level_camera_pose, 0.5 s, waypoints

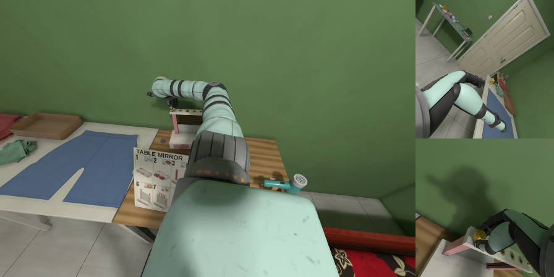R -182 469 712, 0 100 0, 29 0 96, 17, tips 12 25 104, 19 56 105, 4 54 105. L -405 358 -122, -32 -1 95, 91 -29 31, 81, tips 13 10 103, 18 -89 104, 3 -89 105. Base. Head -80 45. Camera 721, 3 71 71, 100 -5 0
R454617428500600500529500596017t500500500i500500500m500500500 L399589219468499595591471531081t500500500i500500500m500500500 B500500500 E500500

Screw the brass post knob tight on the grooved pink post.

R454617428500600500555500583002t508538480i498474488m500487494 L399590219
